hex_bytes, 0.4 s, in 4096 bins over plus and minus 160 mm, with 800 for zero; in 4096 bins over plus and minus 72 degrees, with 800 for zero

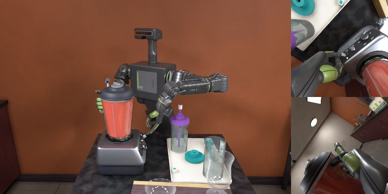R -170 375 1066, 61 -17 -78, -79 -4 -61, 0, tips 67 94 79, 22 41 65, 5 40 57, -12 39 59, -29 46 69. L -22 494 1100, -93 36 11, -36 -93 1, 0, tips 33 -78 94, 29 -110 121, 6 -40 64, -10 -37 59, -22 -38 54. Base. Camera 1604, 0 31 95, 100 1 0

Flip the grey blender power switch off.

800800800800800800FFF800800800800800800800800800800800800800800800809802857800800800FFF800800800800800800800800800800800800800800800800800800
